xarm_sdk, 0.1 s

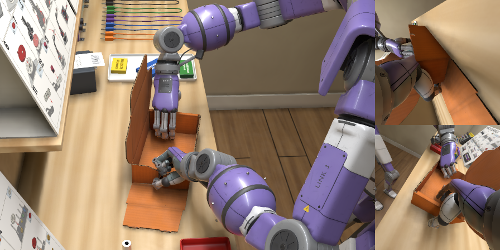R 470 -95 32, -5 -8 -100, -13 99 -7, 65, tips 15 7 125, 21 87 126, 4 87 125, -12 87 121. L 463 104 15, 76 21 -61, -19 98 9, 0, tips 18 -40 106, 19 -54 108, 7 -45 63, -10 -43 56. Base. Camera 176 978 909, 18 -76 -62, -97 -26 4
right.set_servo_cartesian([470.0, -95.0, 31.7, -175.9, -3.6, -172.5])
right.set_gripper_position(577)
right.move_thumb(14.7, 6.7, 124.6)
right.move_index(20.8, 87.1, 125.6)
right.move_middle(3.8, 86.6, 125.4)
right.move_ring(-12.4, 87.2, 121.4)
left.set_servo_cartesian([462.7, 103.9, 15.0, 171.3, 51.6, -175.9])
left.set_gripper_position(0)
left.move_thumb(17.7, -40.2, 105.6)
left.move_index(19.4, -54.2, 107.6)
left.move_middle(6.9, -45.0, 62.8)
left.move_ring(-10.0, -43.4, 56.0)
base.move(0.0, 0.0, 0.0)

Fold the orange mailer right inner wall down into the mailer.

right.set_servo_cartesian([470.0, -95.0, 31.2, -175.9, -3.5, -172.5])
right.move_thumb(14.8, 6.5, 124.6)
right.move_index(20.9, 86.5, 125.6)
right.move_middle(3.8, 86.2, 125.4)
right.move_ring(-12.4, 86.7, 121.4)
left.set_servo_cartesian([462.9, 105.2, 12.2, 170.6, 51.6, -176.4])
left.move_thumb(19.6, -58.3, 91.6)
left.move_index(21.9, -38.2, 97.1)
left.move_middle(6.8, -44.3, 63.2)
left.move_ring(-10.0, -43.5, 56.0)
base.move(0.0, -0.1, 0.0)
